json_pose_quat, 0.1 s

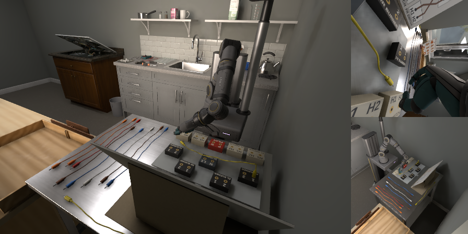R 412 -51 160, -42 -45 -79, 73 -68 0, 11, tips 14 23 90, 15 56 92, 5 36 63. Base. Camera 1023 229 621, -78 -40 -49, -47 88 1
{"arm": {"position": [0.412, -0.051, 0.160], "rotation": [0.129, 0.866, 0.377, -0.301], "gripper": 0.011, "thumb": [0.014, 0.023, 0.090], "index": [0.015, 0.056, 0.092], "middle": [0.005, 0.036, 0.063]}, "base": [0.000, 0.000, 0.000]}

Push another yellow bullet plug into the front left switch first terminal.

{"arm": {"position": [0.412, -0.052, 0.152], "rotation": [0.130, 0.867, 0.377, -0.300], "thumb": [0.014, 0.022, 0.091], "index": [0.014, 0.057, 0.092]}}
